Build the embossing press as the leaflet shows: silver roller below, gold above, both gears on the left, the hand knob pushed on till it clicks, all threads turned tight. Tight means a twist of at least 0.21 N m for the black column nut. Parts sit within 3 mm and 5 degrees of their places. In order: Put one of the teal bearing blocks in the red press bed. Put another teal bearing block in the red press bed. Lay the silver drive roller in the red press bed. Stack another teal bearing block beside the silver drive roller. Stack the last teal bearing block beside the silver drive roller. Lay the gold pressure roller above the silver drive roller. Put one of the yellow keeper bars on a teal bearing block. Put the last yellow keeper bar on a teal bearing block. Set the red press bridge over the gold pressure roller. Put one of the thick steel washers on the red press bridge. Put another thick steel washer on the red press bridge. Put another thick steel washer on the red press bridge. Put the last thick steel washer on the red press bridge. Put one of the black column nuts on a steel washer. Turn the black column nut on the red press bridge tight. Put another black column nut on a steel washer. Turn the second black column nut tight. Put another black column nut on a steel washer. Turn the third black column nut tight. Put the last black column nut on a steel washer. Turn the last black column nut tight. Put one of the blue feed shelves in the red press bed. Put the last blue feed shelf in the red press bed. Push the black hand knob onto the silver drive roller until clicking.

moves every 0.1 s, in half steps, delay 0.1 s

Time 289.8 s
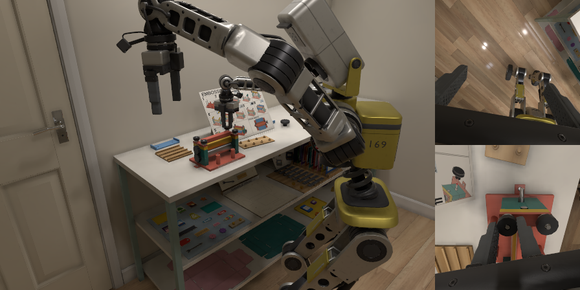C522 R505625605499600500573500432027e577580607 L467550430500600500525500597110e525525401

hold
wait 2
R500500500500500500500
hold
hold
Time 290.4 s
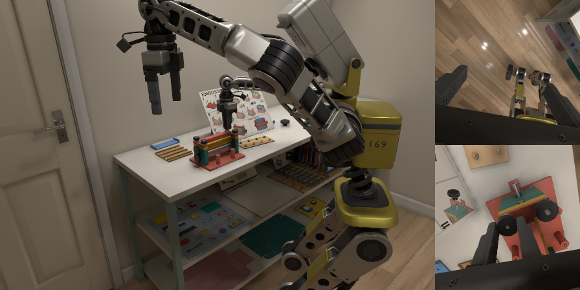C522 R505625605499600500550501414027e577579607 L467550430500600500525500597110e525525401

hold
R502502500500450498511
R502504500500400498500
R500504500500384498500
R500500500500384500500
